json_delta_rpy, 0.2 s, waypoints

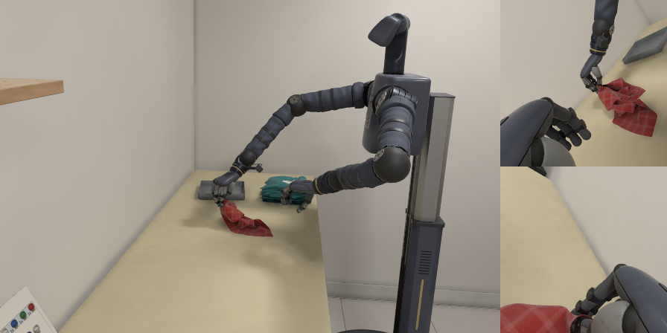R 667 -52 100, 15 17 -97, 65 73 22, 0, tips 15 40 125, 22 51 126, 7 53 127, -13 47 121, -27 49 109. L 374 158 182, 36 -23 -91, -76 49 -42, 34, tips 15 -22 124, 21 -71 125, 4 -71 125, -12 -71 121, -27 -73 109. Base. Camera 357 1784 726, 10 -96 -24, -99 -11 3

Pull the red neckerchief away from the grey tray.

{"right": {"position": {"x": 7.4, "y": 5.4, "z": -8.1}, "rotation": {"roll": 0.9, "pitch": -1.3, "yaw": -1.5}, "thumb": {"thumb_x": 4.4, "thumb_y": 33.3, "thumb_z": -16.3}, "index": {"index_x": -2.9, "index_y": -18.9, "index_z": -8.8}, "middle": {"middle_x": -2.0, "middle_y": -13.5, "middle_z": -6.6}, "ring": {"ring_x": 0.0, "ring_y": 0.7, "ring_z": 0.0}, "little": {"little_x": -0.1, "little_y": -0.1, "little_z": 0.0}}, "left": {"position": {"x": 0.1, "y": -0.2, "z": 0.0}, "thumb": {"thumb_x": 0.1, "thumb_y": 0.0, "thumb_z": 0.0}, "index": {"index_x": 0.0, "index_y": -0.1, "index_z": 0.0}, "middle": {"middle_x": 0.0, "middle_y": -0.1, "middle_z": 0.0}, "little": {"little_x": 0.1, "little_y": -0.2, "little_z": 0.0}}, "base": {"forward": -0.2, "left": 0.0, "turn_left": 0.0}}
